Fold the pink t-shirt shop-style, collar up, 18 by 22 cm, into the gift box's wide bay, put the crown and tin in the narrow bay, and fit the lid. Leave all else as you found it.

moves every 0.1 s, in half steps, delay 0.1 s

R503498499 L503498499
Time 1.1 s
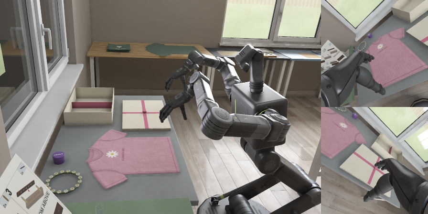C524 R535654646500600500401500486096t515488623i521606624m504606625r487607622l472604602e619626696 L525654546500600500599500514096t515512623i521394624m504394625r487393622l472396602e559621472

R503492499e504492500 L503492499
R504478500e507476499 L505478498e499504506
R505462498501500503500e508460501 L505462498501500503500e502500510
R505448498e506450502 L505448498e506490511
R503438497499500502500e498452504 L504440500e509478515
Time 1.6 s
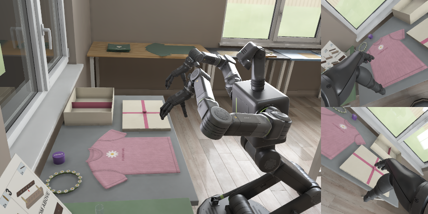C524 R535649646499600500401499486096t515488623i521606624m504606625r487607622l472604602e620623696 L526649546499600500599501514096t515512623i521394624m504394625r487393622l472396602e559621473

R503442499e494456504 L503442499e509476515
R501446498e494458504 L500446500e510472513
R501452498e497458503 L501452498e511470509
R500454496e495460502 L501456498e509472508
R501458498e495464502 L502460496e509474508
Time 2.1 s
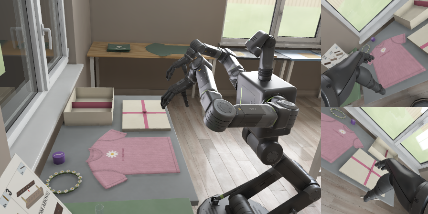C524 R535636647499600499401499486096t515488623i521606624m504606625r487607622l472604602e619612697 L526635546499600500599501515096t515512623i521394624m504394625r487393622l472396602e562615475

R501458498e495464502 L501460498e509474508
R501452498e495462502 L501454498e509472510
R499452497e493460501 L501452498e508472512
R499454497501500498500e493460501 L499456497e507478514
R499462497e499454502 L499464497e507484514
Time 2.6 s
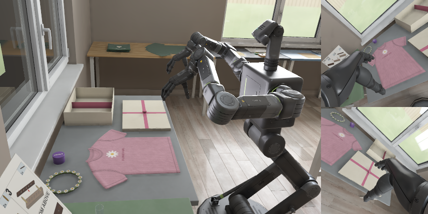C524 R535625647499600500401499486096t515488623i521606624m504606625r487607622l472604602e617603698 L526625546499600500599501514096t515512623i521394624m504394625r487393622l472396602e564608477

R499476497e504460500 L499478497501500498500e504498515
Re504476500 Le500510511
L501500498
hold
hold
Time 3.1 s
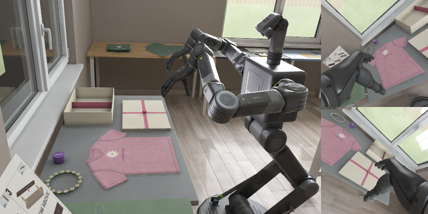C524 R535622646500600500401500486096t515488623i521606624m504606625r487607622l472604602e617596698 L525622546500600501599500514096t515512623i521394624m504394625r487393622l472396602e565608480

hold
hold
L502498496 B505500500
B515500500
B529500500
B542500500
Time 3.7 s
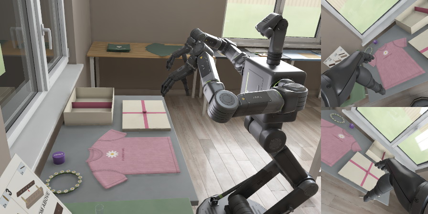C524 R533621646499600500401499486096t515488623i521606624m504606625r487607622l472604602e611596697 L523621546499600500599501514096t515512623i521394624m504394625r487393622l472396602e560608479

B551500501
B557500501
B558500501
B554500500
B547500500
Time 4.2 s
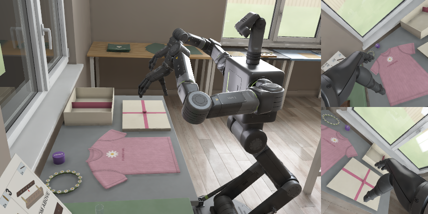C524 R506622642500600500401500486096t515488623i521606624m504606625r487607622l472604602e588596694 L496622542500600501599500515096t515512623i521394624m504394625r487393622l472396602e537608475

B537500500
B524500500
hold
hold
hold
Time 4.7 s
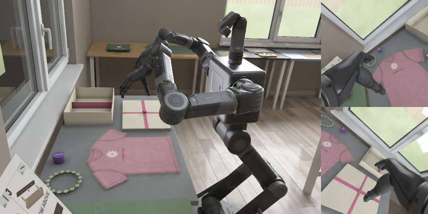C524 R488622639500600500401500486096t515488623i521606624m504606625r487607622l472604602e573595691 L479622539500600501599499515096t515512623i521394624m504394625r487393622l472396602e520607473

hold
hold
hold
hold
hold
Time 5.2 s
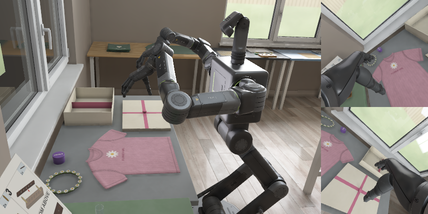C524 R490622640500600500401500486096t515488623i521606624m504606625r487607622l472604602e572596691 L481621539500600500599500515096t515512623i521394624m504394625r487393622l472396602e521608473

hold
R493508486t500502501i500498501m500498500r500498500l500498501 L497508492t500498501i500502501m500502500r500503500l500502501e504494491
R480520472t500505501m500499500r500495500l500497502 L487522485t500495502i500503501r500505500l500503502e509488475
R466532459t500502501m500498500r500498500l500499500 L477532477t500498501i500502501r500502500l500501500e513486466
R462536453t500505501i500495501m500495500r500495500l500499501 L474536474t500495501i500505501m500505500r500505500l500501501e513490471
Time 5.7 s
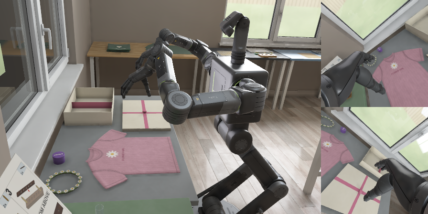C524 R488623638500600500401500486096t515490624i521604625m504605625r488604622l472603603e567601691 L480623538500600500599500515096t515510624i521396625m504395625r488396622l472397603e522606471

R459536449l500497502 L473536471i500505500m500505500l500503502e512502472
R457538444t500506500i500494500m500495500r500495500l500496502 L474540469t500495500i500502500m500505500r500505500l500504502e512514477
R454542441t500503500i500497500m500499500r500496500 L473544466m500505500r500503500
R451542437t500507501i500497500m500498500r500495500l500497501 L471544468t500496500i500499498m500505500r500505500l500503502
R450550435t500501500i500499500m500498500r500498500 L469552465i500498499m500501500r500502500l500501500
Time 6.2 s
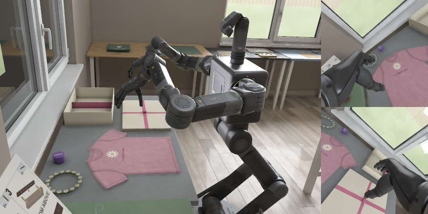C524 R477633626500600500401500486086t515497624i521597626m504600625r488598622l472597606e547621682 L473633532500600501599500515085t515503625i521405627m504402625r488402622l472403606e525608464

R446550433t500504500i500496500m500495500r500495500l500498501 L466550463t500490501i500499500m500502500r500502500
R446552433m500495500 L466550463t500499500i500497499m500502500r500502500
R447552431t500503500i500496500m500495500r500495500l500499501 L466552463t500497500i500504499m500505500r500505500l500504502
R447554431t500503500i500496500m500495500r500497500 L466554463t500499499i500508499m500505500r500505500
R447552431t500503500i500496500m500495500r500495500l500496501 L466554463i500509499m500505500r500505500l500506502
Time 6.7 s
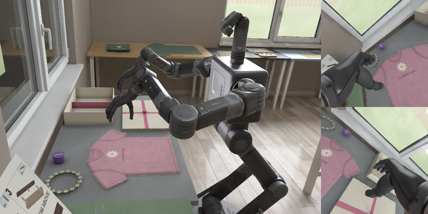C524 R464646610501600500401501486076t515502625i521592626m504594625r488591622l473593608e532632669 L464646524500600500599500514078t515498625i521404626m504406625r488407622l472405607e528615460

R446556433t500503500i500496500m500495500e461538435 L468556464t500497500i500503500m500505500r500504500l500503501
R447556436t500503500i500496500m500495500r500495500l500496501 L467556466t500495500i500505500m500505500r500505500l500505501e508520492
R451556437t500503500i500496500m500495500 L468556469i500505500m500505500r500504500
R455552439t500503500i500496500m500495500r500495500l500495500 L468554469499500502500t500496500i500504500m500505500r500505500l500505500
R457552444t500503500i500496500m500495500 L471554472t500496500i500505500m500505500r500504500
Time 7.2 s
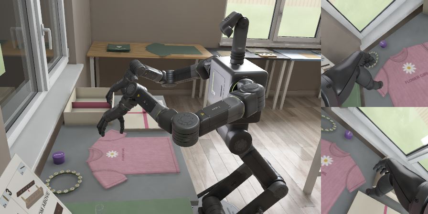C524 R450661594501600500401501486065t515506625i521586626m504586625r488585622l473587609e522640653 L455660515500600500599500514063t515492624i521414625m504414625r488414622l472413609e530621458

R461552450t500503500i500496500m500495500r500495500l500496500 L474552475t500496500i500502500m500501500r500505500l500504500
R465552454t500503500i500495500m500496500l500498500 L476550481t500486499i500508500m500503500l500503500
R470548459t500506500i500495500m500495500r500495500l500496500 L477548483t500497500i500504500m500505500r500504500l500504500
R476546465t500504500i500495500m500496500r500497500 L480546487t500497500i500505500r500504500l500503500
R480544472t500504500i500496500m500496500r500497500l500497500 L482546490t499500500i500503500m500505500r500504500l500503500
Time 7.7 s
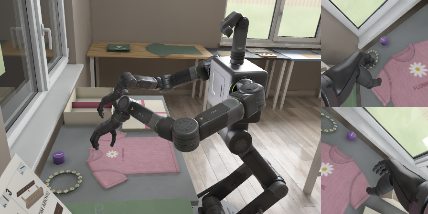C524 R440674581500600500401500486053t515511625i521579626m504579625r488579622l473581609e517644641 L447674510500600500599500514046t515482624i521422625m504420625r488420622l472419609e531627459

R485546478t500504500l500498500 L486546496t500495500i500503500m500500499
R488544482t500504500i500498500m500498500r500498500l500498500e494502484 L488544497t500499500m500502500r500502500e496514514
R491546485t500505500 L490544498t500498500i500502500l500501500
R490544487t500505499i500496499m500498499r500498500l500498500 L490544498t500494499i500504499m500503500r500502500l500502500
R493544486t500502500i500499500m500499500 L489544500t500501500i500501500m499500500
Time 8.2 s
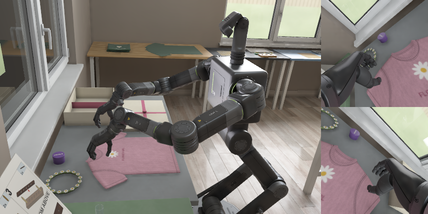C524 R435686576500600500401500486043t515517625i521575626m504575625r488575622l473577609e516646635 L443686508500600500599500515041t515481624i521425625m504424625r488425622l472422609e530631462

R493542486t500503500i500498500r500498500l500498500 L490544498t500496500i500503500m500501500r500502500l500502500
R494540489t500507499i500496500m500498500 L494540499t500501500i500500501m500502500
R495538491t500501500i500499500m499500500r500498500l500498500 L494536499t500498500i500501500m500501500r500502500l500502500
R497530492t500504500i500497500m500498500 L494530498t500493499i500504499m500502500
R498522495t499498500i500501500 L496524498t500500501i500501499m500499500
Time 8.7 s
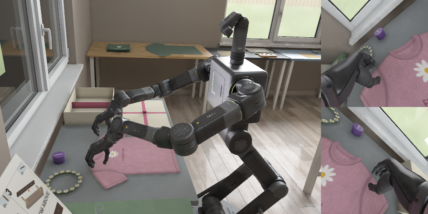C524 R433697573500600500401500486033t516524624i521570625m504573625r488573622l472575609e516649631 L441697508500600500599500514036t515478624i521428626m504427625r488427622l472425609e530636467

R500512496 L500512500t500502500m500502500
R501504498
Rt500499500 Li500499501
hold
hold
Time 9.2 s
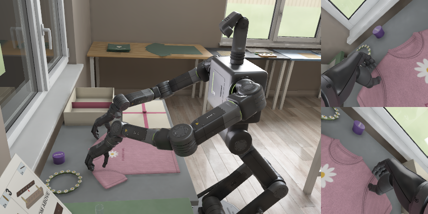C524 R433700572500600500401500486034t515522624i521571625m504571625r488572622l472574609e516650629 L440700508500600500599500514035t515478624i521429626m504429625r488428622l472426609e530637468

hold
hold
R502494501 L503496499
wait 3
R503504499 L502502501
R503510499 L502508501
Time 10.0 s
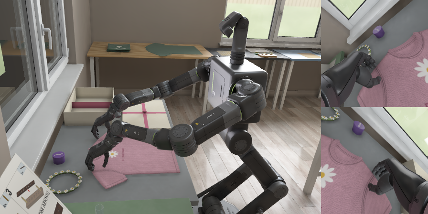C524 R433700572500600500401500486034t515522624i521571625m504571625r488572622l472574609e516650629 L440700508500600500599500515035t515478624i521429626m504429625r488428622l472426609e530637468

R503516499 L502514501
R502516501 L503516499
R502516501 L503516499
R502512501 L502512501
R503506499 L502506501
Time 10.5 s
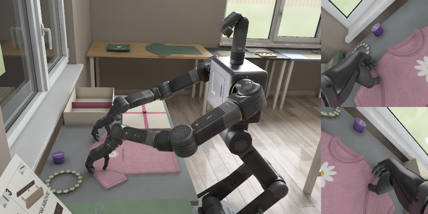C524 R433704572500600500401500486034t515522624i521571625m504571625r488572622l472574609e516651629 L440704508500600500599500515035t515478624i521429626m504429625r488428622l472426609e530639469

L502500501
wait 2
Lt500499501i501500500
Ri501500500
R502500501 L502500501
L502502501
R502502501t501500501 Li500499499
L501504498
hold
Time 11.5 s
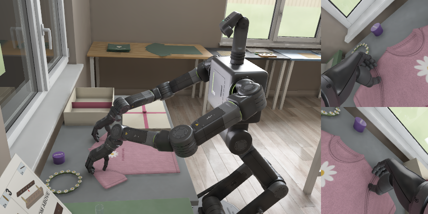C524 R433704572500600500401500486034t515522624i522571625m504571625r488572622l472574609e517651628 L440704508500600500599500514034t515478625i521429625m504429625r488428622l472426609e530639470

hold
R501504498i499500500 Lt501500499
Rt500499500
L503504499i500501500
Rt501504499r500495500l500495500 Lt501498500i500503501m500502500r500502500l500502500
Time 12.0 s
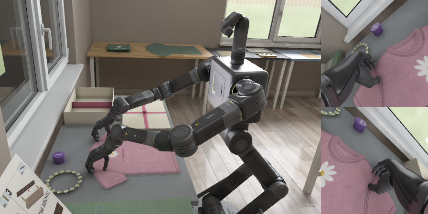C524 R433704572500600500401500486034t515522625i521571625m504571625r488572622l472574609e516651628 L440704508500600500599500514035t515478624i521428625m504429625r488428622l472426609e530640470

R502502501t501509499i500497500m500499500l500494500 L503502499t501493499i499501500m500501500r500504500l500505500
R502500501t502515497i500494499m500497499r500495500 L503500499t502484497i499506499m500504499
Rt502521495i500490498m500495499 Lt502474492i499512497m500507498r500504500l500504500
R502498501t502518495i500490498m500494499r500498500l500498500 L501498498t502477492i500512497m500507498
Rt500509498i500494499r500497500l500497500 Lt501487496i500508498m500506499r500504500l500503500
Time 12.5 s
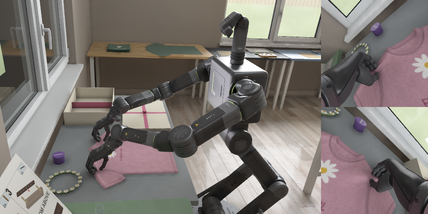C524 R432705572500600500401500486012t516539621i521564624m504568624r488566622l472568609e516651628 L440705508500600500599500514008t516459619i520437623m504435624r488433622l472431609e530640469

Rt499499500i500498500r500496500l500496500 L502496501t500500501i500502500m500503500r500504500l501504500
Rt499495502i500501500r500496500l500496500 Lt499507504i500499501m500501501r500504500l501505500
Rt499494502i500501501m500499501l500498500 Lt499507504r500504500
Rt499493503i500502501m500500501r500501500l500501500 Lt499507503i500498501m500500501l500503500
Rt499491503i500504502m500501501 Lt500503502i500500501m500501501r500503500l500503500
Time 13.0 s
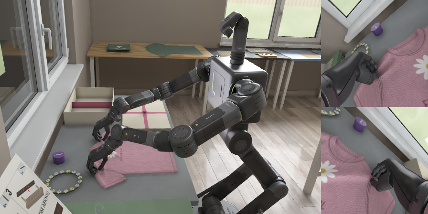C524 R433704572500600500401500486009t516539622i521562624m504564624r488561622l472563609e517651628 L440705508500600500599500515005t516459621i521439623m504438624r488439622l473437609e530640469

Rt500499501i500501500r500499500l500498500
Rt501507498i500497499m500498499r500497500 Lt500495499i500503500m500502500
Rt502514496i500493498m500496499 Lt501492497i500505499m500504499r500502500l500502500
Rt502519492i500490497m500494498 Lt501487495i500508497m500505498
Rt502519491i500490496m500494498 Li500506498r500502500l500502500
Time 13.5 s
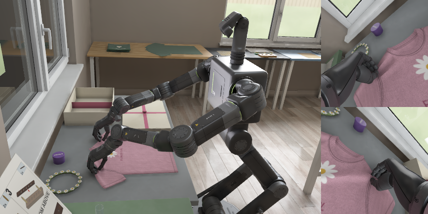C524 R433704572500600500401500486002t516543621i521559624m504562624r488560622l472562609e517651628 L440705508500600500599500514000t516456621i521442624m504441624r488442622l473440609e530640469

Rt502517492i499490496r500499500l500499500 Lt501487494i500508497m500505498r500502500
Lt502489495i500508497l500501500
Ri499489496m500496498r500499500 Lt502488494i499510496m500504499l500501500
Rt502516492i500488496m500495499r500498500l501498500 Lt502488494i499511496r500501500l500502500
Lm501503499r500501500
Ri500487496 Li499512496r500502500
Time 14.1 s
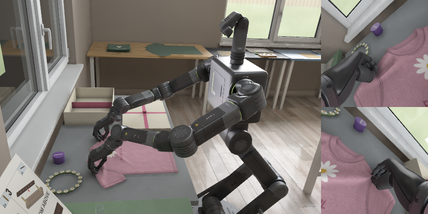C524 R433704572500600500401500486000t516546620i521560624m504560624r488558622l472560609e517651628 L440705508500600500599500515000t515449618i521443624m504446623r488444622l473443609e530640469

Rt502517492m500495498l500499500 Lt500512506i500497502m500497503l500502500
Rr500499500 Lt500509506i500500502m499500503r500505500l500505500
Rt502518491i499486495m501494498l500499500 Li501502501r500505500l500505500
Rr500499500l500499500 Lt500500502i500504501m500504501r500505500l500506500
Rr500499500 Lt500496500i500506500m500505500r500504500
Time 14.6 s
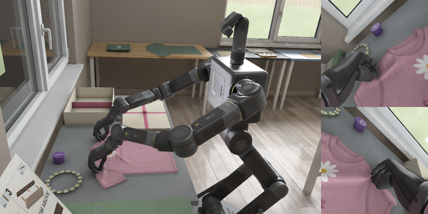C524 R433704572500600500401500486000t516547621i521560625m504559624r488557622l473558609e517651628 L440704508500600500599500515000t515458624i521444626m504446625r488450622l472448609e530640469

Rl500499500 Li500506500m500505500
Rt502518491i499485495 Lt500496500i500508499m500505500
Rm500494498 Lt501493498m500502499
Rr500499500 Lt502480492i499512495m501505497
Rt502519491l500499500 Lt504467485i498519492m501509495
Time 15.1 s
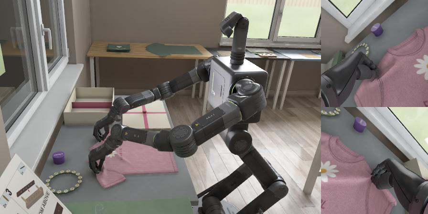C524 R433704572500600500401500486000t516546621i521559625m504558624r488556622l473557609e517651628 L440704508500600500599500514000t515457625i522449626m504452625r488453622l472451609e530639469

Ri500485494 Lt504467484i497519491m501510495
Rm500494497 Lt504469486
Rt502520490i499484494r500499500 Lt505471486m502509496
Rm500493497
hold
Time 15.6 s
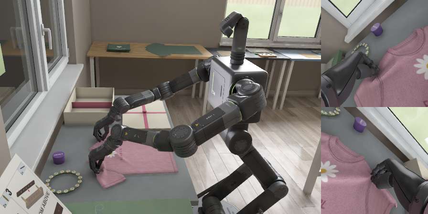C524 R433704572500600500401500486000t516547621i521560625m504558624r488554622l472556609e517651628 L440704508500600500599500515000t513450623i523450626m502454625r488453622l472451609e530640469

Rl500499500 Li496518492
hold
hold
Li496519491
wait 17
L503498499
L503490499t505477489i496515493m502506496r500499500l500499500
L503482499499500502500t503489495i497510496m502503498e499488493
L502476501t502508501i498498500m501493501r499493500l500494500
L502476501498502504500t501507502m501497501r500498500l500497500
L504484500t501512502i499496500m500493501r500494500l500494500
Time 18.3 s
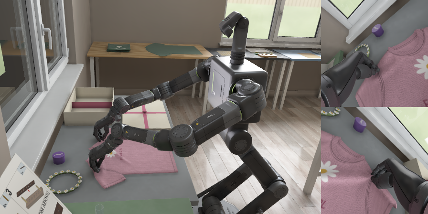C524 R433704572500600500401500486000t516547621i520560625m504557624r488554622l472555609e517651628 L440702508499600500599501514000t514449623i523450626m503452625r488451622l472449609e530638468

L506490501501500503500t501508502i499498500m500497501r500499500l500499500
L511494500t501513502i499498499m500491501r500493500l500495500
L512496503t501509501i501495501m500496501r500499500l500499500
L514498502t500515502i501493501m500492501r500495500l500494500
L514498502499500502500t500512502i501495501m499494502r500501500l500499500
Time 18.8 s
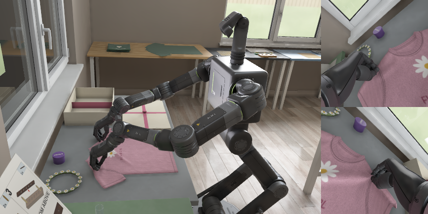C524 R433704572500600500401500486000t516547621i520560625m504557624r488554622l472555609e517651628 L442700508497600500599503514000t514451621i522448625m504450624r488444622l472443609e531638466

L513498501t499515502i500491501m499490502r500495500l500494500
L508496501t500513501i500486501m500488501r500492500l500491500
Lt500516501i499486500m501485500r500487500l500489500
Lt501513500i499488498m501488499l499487500
Lm500491500r500490500l500490500
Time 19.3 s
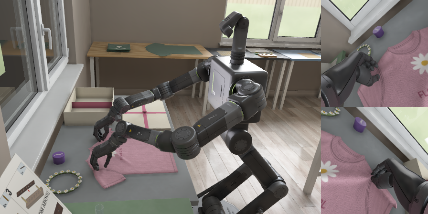C524 R433704572500600500401500486000t516547621i520560625m504557624r488554622l472555609e517651628 L444700508497600500599503514025t514473624i523432627m503434626r487436622l472433609e532638464

Lt501503500i499497499m500496500
hold
Lr500498500
hold
L502502501
L502508501499500502500
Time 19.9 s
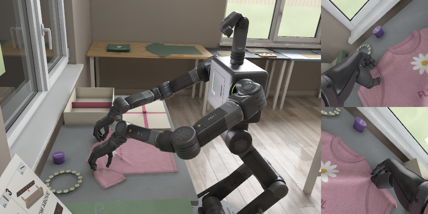C524 R433704572500600500401500486000t516547621i520560625m504557624r488554622l472555609e517651628 L444700508497600500599503514040t515480624i521426626m504426626r487425622l472423609e532638465

L502514501
L500516500499500502500
L500516500
L500516500501500503500
L502512501
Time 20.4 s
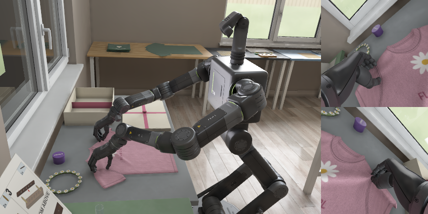C524 R433704572500600500401500486000t516547621i520560625m504557624r488554622l472555609e517651628 L443703508496600499599504514040t515480624i521426626m504426626r487425622l472423609e533640466

hold
L503504499
Lt501498501i500502500m500502500r500502500l500502500
Lt501496500i500503500r500507500l500507500
Lt501491499i500505499m500503499
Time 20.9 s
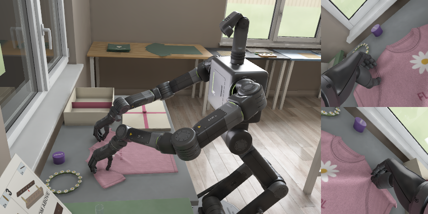C524 R433704572500600500401500486000t516547621i520560625m504557624r488554622l472555609e517651628 L443704509495600500599505514038t514480624i521427626m504427626r487428622l472426610e533641466

Lt502488498i500507499m500504499r500506500l501506500
Lt501489498
Lt501492498i500505499m500503499r500502500l500502500
Lt500497500m500503500r500503500l500503500
Lt500501501i500501500
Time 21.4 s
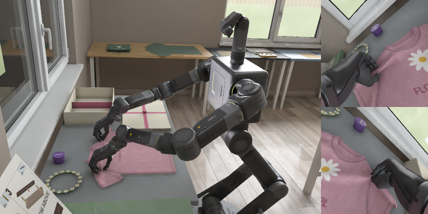C524 R433704572500600500401500486000t516547621i520560625m504557624r488554622l472555609e517651628 L443705509495600500599505514020t516468622i521435624m504432624r487434622l472432610e533641466

Lt500503502i500499501m500501501
Lt500502501i500499501m500501500r500502500l500502500
Lt500503501r500503500l500503500
Lt500500501i500502500m500502500
hold
Lt500496499i500504499m500503500r500501500l500501500
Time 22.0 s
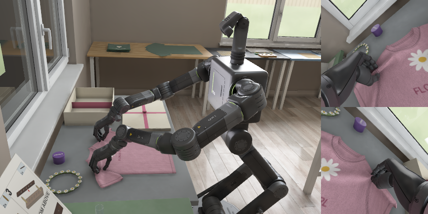C524 R433704572500600500401500486000t516547621i520560625m504557624r488554622l472555609e517651628 L443704509495600500599505514018t515468623i521435625m504434625r487439622l472437610e533641466

Lt501492497i500506498m500504499r500502500l500502500
Lt501488496i499508498m500505499
L501500498
Lr500501500l500501500
Lt501490496i500506498m500503499r500502500l500502500
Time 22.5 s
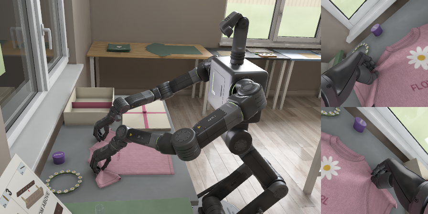C524 R433704572500600500401500486000t516547621i520560625m504557624r488554622l472555609e517651628 L443705508495600500599505514003t516459621i520442624m504440624r488441622l472439610e533641466

Lt501490497m500503499
Lt502485494i500510497m501505499r500502500l500502500
hold
Lt502483492i499512496m500506498r500502500l500502500
Li499513496r500502500
Lt502482491m500506498r500502500l500502500
Lt502481491i500514495r500502500
Lm501506498r500502500l500502500
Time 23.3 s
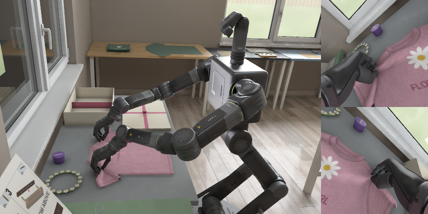C524 R433704572500600500401500486000t516547621i520560625m504557624r488554622l472555609e517651628 L443705508495600500599505514000t516457621i521442625m504443624r488445622l472443610e533641466

Lt502480491i500514495
Lt502480491
Lm500506498r500501500l500501500
Lt502479490i498515494m500507497l500501500
Lr500501500
Li498516494m500507497r500501500l500501500
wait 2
R504488500499500502500 L503490499r500501500
R506478501 L504480500t503478490l501501500
R508468501500500504500 L507468499499500502500
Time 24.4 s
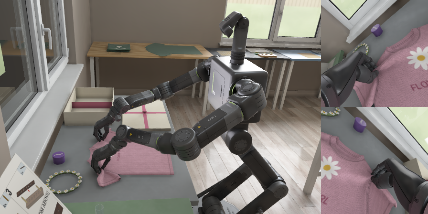C524 R433704572500600500401500486000t516547621i520560625m504557624r488554622l472555609e517651628 L443704509495600500599505514000t516457622i520443625m504444624r487448622l472446610e533641466

R508462501500500504500 L506460501m501507497
R509456500500500504500 L506456501499500502500i500517493e497478486
R508454501498500504500 L506454501m501508497
R508454501498500504500 L507454499499500502500t502478489r500501500
R509454500498500504500 L508454501
